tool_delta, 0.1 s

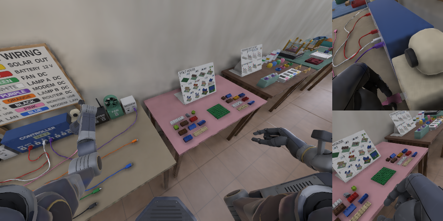R 381 412 247, -56 69 45, 63 0 78, 9, tips 15 30 124, 15 64 126, 6 44 75, -10 40 66, -22 39 59. L -564 628 435, -17 93 31, 84 -3 54, 3, tips 15 -34 124, 16 -60 125, 6 -45 63, -10 -43 56, -22 -42 51. Base. Head 0 46. Camera 673, 0 72 70, 100 0 0

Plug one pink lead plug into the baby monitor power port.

R500500500500500500499t500500500i500500500m500500500r500500500l500500499 L502501501500500500497t503477491i504521491m500500500r500500500l500500500 B500500500
